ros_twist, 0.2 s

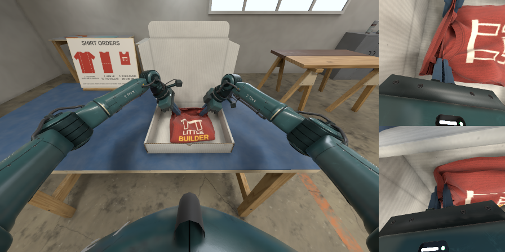R 638 -64 44, 23 48 -85, -96 -1 -27, 7. L 630 58 51, 17 -45 -88, -98 0 -19, 3. Base. Head 0 42. Camera 113 0 424, 74 0 -67, 0 -100 0

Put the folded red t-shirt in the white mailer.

right_twist: {linear: {x: 0.000, y: 0.000, z: 0.000}, angular: {x: 0.00, y: 0.00, z: 0.00}}
right_gripper: {position: 0.004}
left_twist: {linear: {x: 0.001, y: 0.004, z: 0.001}, angular: {x: 0.00, y: -0.04, z: -0.01}}
left_gripper: {position: 0.000}
cmd_vel: {linear: {x: 0.000, y: 0.000}, angular: {z: 0.00}}
head: {pan: 0.00, tilt: 0.00}
